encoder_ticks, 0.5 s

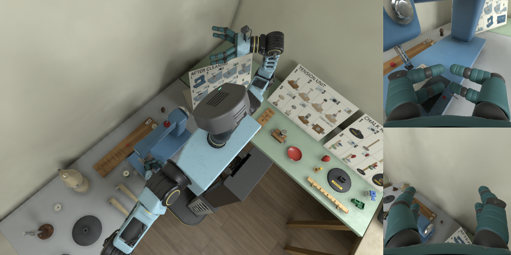R joints 12 61 66 142 -65 89 -79, 303 -265 619, 78 56 -28, 61 -79 10, 112, tips 19 -66 131, 19 66 131, -19 66 131, -19 -66 131. L joints -22 70 -57 120 53 23 58, 235 119 84, 53 -76 -38, -82 -57 0, 7, tips 19 12 109, 19 -11 109, -19 -12 109, -19 12 109. Torso joints 810. Base. Camera -2 308 1290, 18 -35 -92, -73 -68 12
2189,2742,2795,3658,1305,3056,1154,112,19,-66,131,19,66,131,-19,66,131,-19,-66,131,1800,2845,1403,3414,2651,2306,2707,7,19,12,109,19,-11,109,-19,-12,109,-19,12,109,810,0,0,2048

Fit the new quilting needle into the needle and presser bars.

2189,2742,2795,3658,1304,3056,1154,112,19,-66,131,19,66,131,-19,66,131,-19,-66,131,1649,2722,1465,3375,2771,2473,2535,17,19,17,109,19,-17,109,-19,-17,110,-19,17,109,810,0,0,2048
